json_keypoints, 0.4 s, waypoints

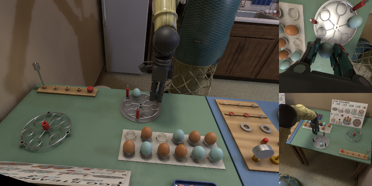R 762 -82 121, 1 0 -100, -99 -16 -1, 41. Base. Camera 1285 32 541, -73 -27 -62, -39 92 6
{"arm": {"points": [761.7, -81.9, 241.3, 792.3, -76.7, 121.5, 732.4, -86.7, 121.1]}, "base": [0.0, 0.0, 0.000]}

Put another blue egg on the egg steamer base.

{"arm": {"points": [684.4, -134.8, 252.6, 713.0, -131.5, 132.5, 654.5, -137.9, 132.8]}}
